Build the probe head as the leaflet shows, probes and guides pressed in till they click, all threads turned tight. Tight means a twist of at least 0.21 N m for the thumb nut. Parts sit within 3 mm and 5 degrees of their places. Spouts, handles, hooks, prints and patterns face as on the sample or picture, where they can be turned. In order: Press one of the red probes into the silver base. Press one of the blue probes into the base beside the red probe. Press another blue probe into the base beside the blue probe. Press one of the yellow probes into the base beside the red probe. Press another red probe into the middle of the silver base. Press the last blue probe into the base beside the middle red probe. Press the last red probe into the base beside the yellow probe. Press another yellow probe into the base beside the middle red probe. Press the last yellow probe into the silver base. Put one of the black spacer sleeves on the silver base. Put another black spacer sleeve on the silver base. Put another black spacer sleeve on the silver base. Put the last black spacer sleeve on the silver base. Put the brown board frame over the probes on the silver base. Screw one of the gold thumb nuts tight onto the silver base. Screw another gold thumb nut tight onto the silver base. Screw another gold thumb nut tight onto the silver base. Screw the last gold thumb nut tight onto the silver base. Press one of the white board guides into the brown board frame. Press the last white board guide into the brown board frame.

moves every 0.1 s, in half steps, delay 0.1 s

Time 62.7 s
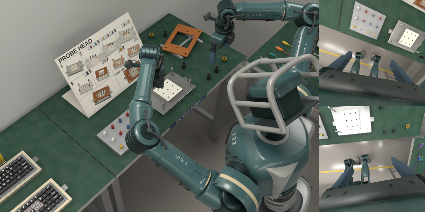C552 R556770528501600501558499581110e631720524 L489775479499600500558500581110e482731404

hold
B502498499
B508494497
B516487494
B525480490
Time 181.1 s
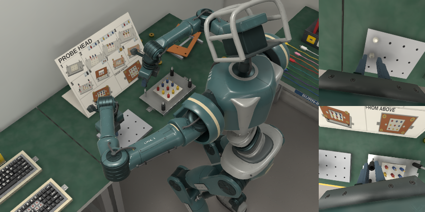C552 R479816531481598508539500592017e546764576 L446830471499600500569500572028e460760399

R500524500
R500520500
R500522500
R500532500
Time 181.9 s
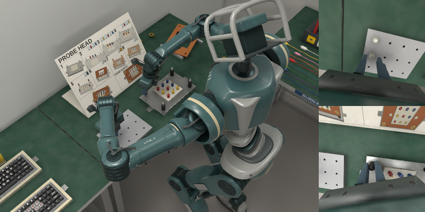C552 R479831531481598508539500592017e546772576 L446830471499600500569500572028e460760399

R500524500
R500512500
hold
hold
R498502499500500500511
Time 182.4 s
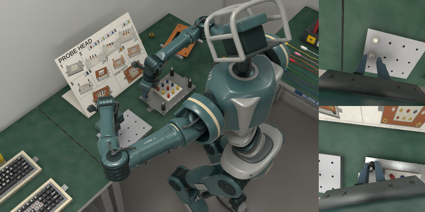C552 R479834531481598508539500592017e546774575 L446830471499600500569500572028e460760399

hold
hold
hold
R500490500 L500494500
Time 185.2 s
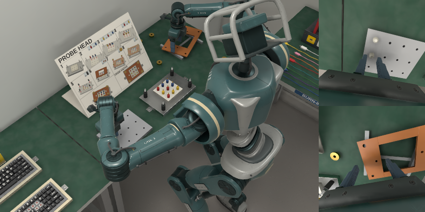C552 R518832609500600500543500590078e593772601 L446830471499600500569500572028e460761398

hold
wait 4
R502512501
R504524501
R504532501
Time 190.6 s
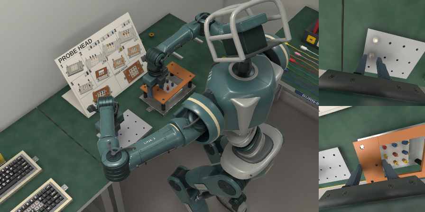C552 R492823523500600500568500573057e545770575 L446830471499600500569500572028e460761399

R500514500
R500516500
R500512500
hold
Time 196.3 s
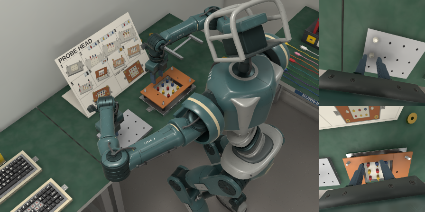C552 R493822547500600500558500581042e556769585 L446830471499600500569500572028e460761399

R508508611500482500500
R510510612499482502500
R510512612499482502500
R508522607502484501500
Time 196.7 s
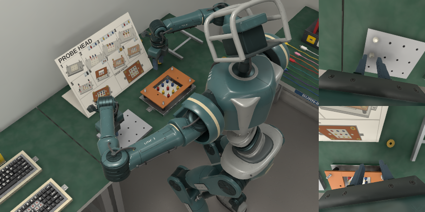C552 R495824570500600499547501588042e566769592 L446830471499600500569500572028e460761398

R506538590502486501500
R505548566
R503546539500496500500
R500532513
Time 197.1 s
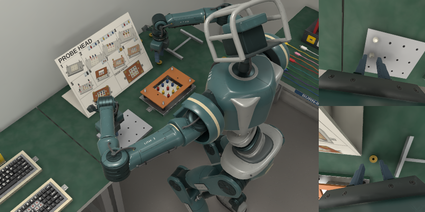C552 R497832587500600499540501592042e571772594 L446830471499600500569500572028e460761398

R498516501
hold
hold
hold
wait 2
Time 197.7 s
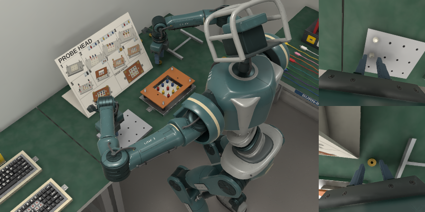C552 R496835587500600500540500592042e571774594 L446830471499600500569500572028e460761398

hold
R502512499
R502524499
R502530501
R500526500
R500516500
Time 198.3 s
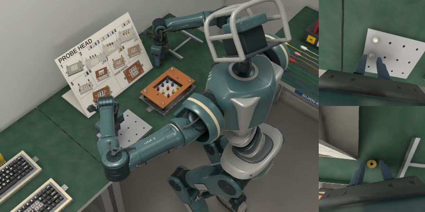C552 R497839587500600500540500592042e571775594 L446830471499600500569500572028e460761398

hold
hold
R500500500500500500460
R500500500500500500460
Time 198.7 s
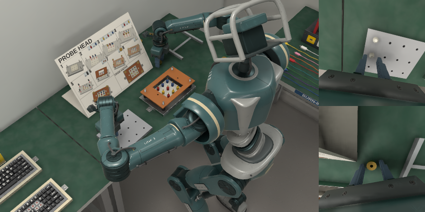C552 R497841587500600500540500592042e571776594 L446830471499600500569500572028e460761398

R500500500500500500463
hold
R500498500
R501484498500498500500
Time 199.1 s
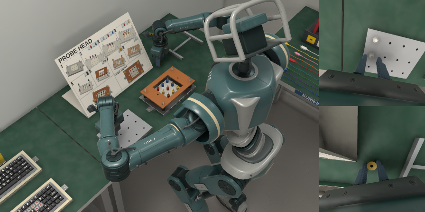C552 R497841587500600500540500592027e571776594 L446830471499600500569500572028e460761398

R504464493500494500500
R516442475500488500500
R526430456500480500500
R537426440500474500500 L500500500
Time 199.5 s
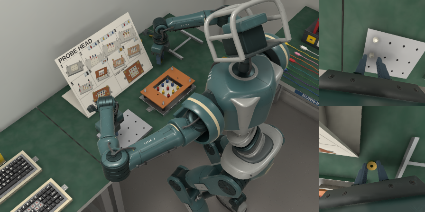C552 R498834585500600500536500593027e572773595 L446830471499600500569500572028e460761398

R544430432500470500500
R544438430501472498500e518464510
R540446435501474498500
R532464449501478498500 L500500500
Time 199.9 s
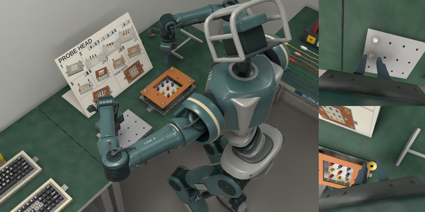C552 R506820572499600500517500599027e577766597 L446830471499600500569500572028e460761399

R521482465498484499500
R512500483
R504508495
hold
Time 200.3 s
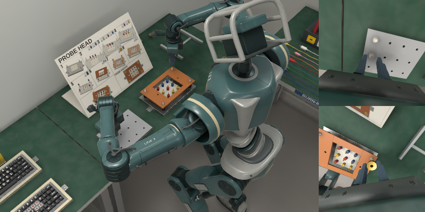C552 R511815564500600500505500600027e578764598 L446830471499600500569500572028e460761398

hold
hold
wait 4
R501516498
R501530498
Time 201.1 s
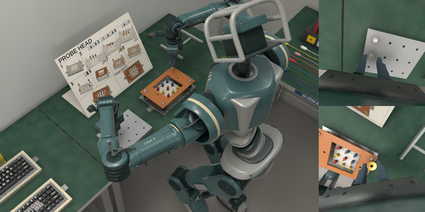C552 R511816564500600500506500600027e578764598 L446830471499600500569500572028e460761398

R500534500
R500526500
R500522500
R500520500
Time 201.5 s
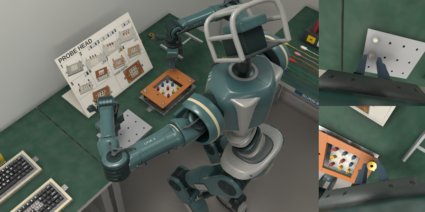C552 R511822564500600500505500600027e578767598 L446830471499600500569500572028e460761398

R500518500
R500518500
hold
hold
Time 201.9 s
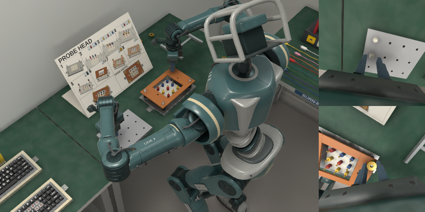C552 R511826564500600500505500600026e578769598 L446830471499600500569500572028e460761398

R500504500
hold
R500504500500508500500
R500504500500544500500
R500504500500582500500
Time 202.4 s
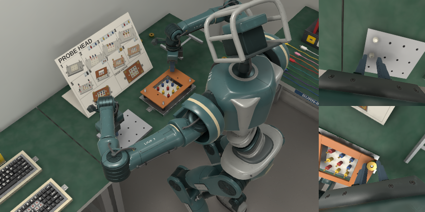C552 R511826564500600500510500599026e578769598 L446830471499600500569500572028e460761398

R500504500500604500500
R500504500498610499500
R500504500499612498500
R499504502499612498500
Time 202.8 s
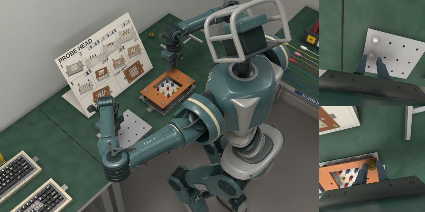C552 R511826564500600500573500568026e579770598 L446830471499600500569500572028e460761398

R499504502500610500500
R499504502500612500500
R500504500500610500500
R500504500500610500500
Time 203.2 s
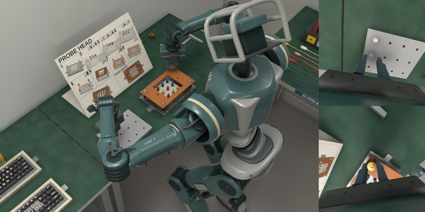C552 R511826564500600500600500497025e579771597 L446830471499600500569500572028e460761398

R500504500498610499500
R500504500498612499500
R500504500498610499500
R500502500499610498500e500498500
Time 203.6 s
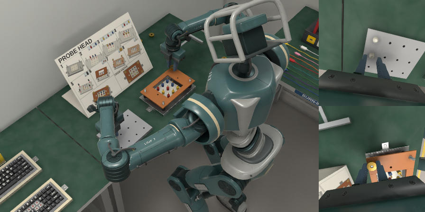C552 R511826564499600500569501428025e579773597 L446830471499600500569500572028e460761398

R500502500499610498500
R500502500498612499500
R500502500498610499500
R500502500498610499500
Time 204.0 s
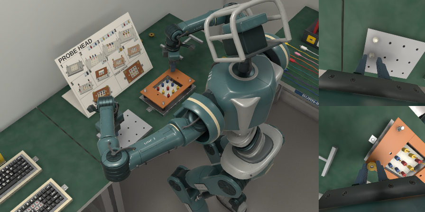C552 R511826564499600500498500400025e579773597 L446830471499600500569500572028e460761399

R500502500498608499500
R500502500498608499500
R502502501498608499500
R502502501498610499500
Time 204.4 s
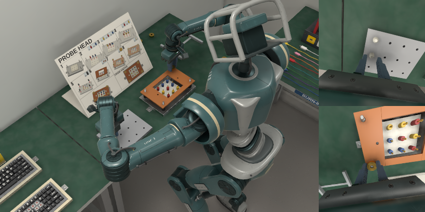C552 R511826564500600500429500430025e579774597 L446830471499600500569500572028e460761399

R502502501498610499500
R502502501498610499500
R502502501498610499500
R502502501499610498500
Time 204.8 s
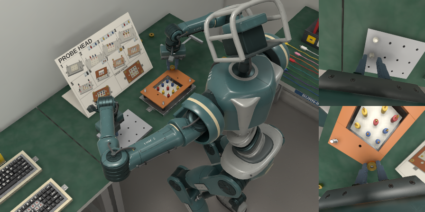C552 R511826564500600500400500500025e579776597 L446830471499600500569500572028e460761399

R502502501499610498500
R502502501499602498510
R502502501501560498508
R500500500500506500500
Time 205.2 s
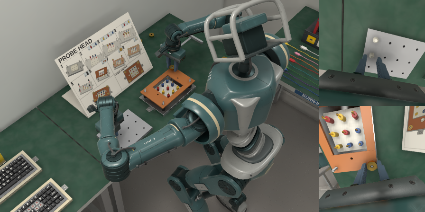C552 R511826564500600500425500567034e579778597 L446830471499600500569500572028e460761399

R500500500500448500500
R500500500500406500500
R500500500500386500500
R500498500500384500500
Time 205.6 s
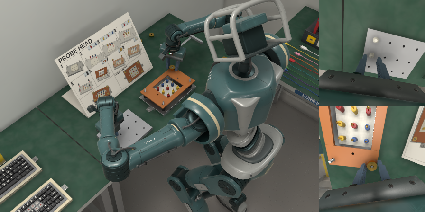C552 R511827564500600500404500529033e579778597 L446830471499600500569500572028e460761399

R500498500500384500500e498484501
R500500500500384500500
R500500500499382502500
R500500500499382502500
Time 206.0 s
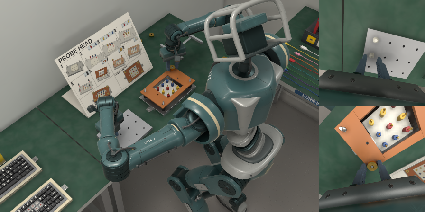C552 R511826564500600500414501450033e578775597 L446830471499600500569500572028e460761399

R500500500500382500500
R500500500500382500500
R498500499499384502500
R500500500499382502500
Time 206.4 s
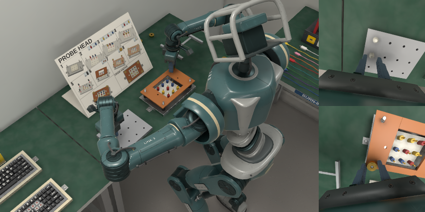C552 R511826564500600500480500402033e578774597 L446830471499600500569500572028e460761399

R500500500502382501500
R500500500502382501500
R500500500500384500500e501486502
R500500500500384500500
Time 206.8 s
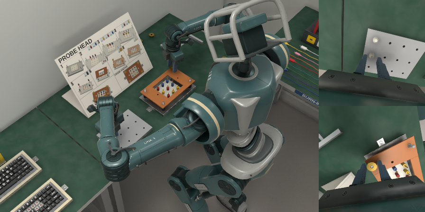C552 R511826564500600500559500420033e578773597 L446830471499600500569500572028e460761399

R500500500499382502500
R500500500499382502500
R500500500500384500500
R500500500500382500500
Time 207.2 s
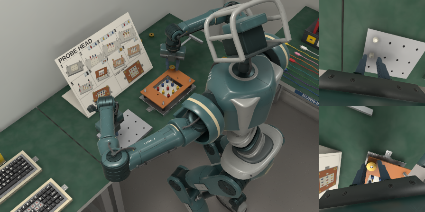C552 R511826564500600500599500490033e579772598 L446830471499600500569500572028e460761399

R500500500500382500500
R500500500500382500500
R500500500500382500500
R500500500500384500500e498492499
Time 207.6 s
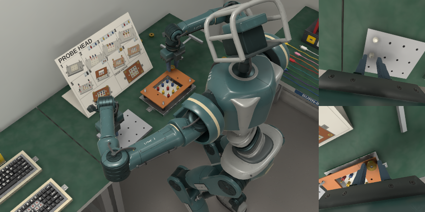C552 R511826564500600500574500568033e579771597 L446830471499600500569500572028e460761399

R500500500499384502500
R500500500499390502467
R500502500502432501500
R500500500502476501500
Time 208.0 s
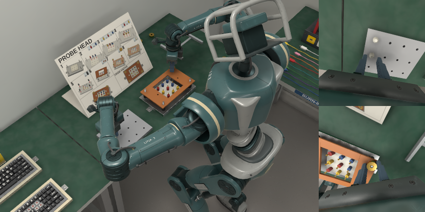C552 R511826564500600499505501600028e579770598 L446830471500600500569500572028e460760399

hold
R500500500500502500500
hold
hold
R500500500500524500500
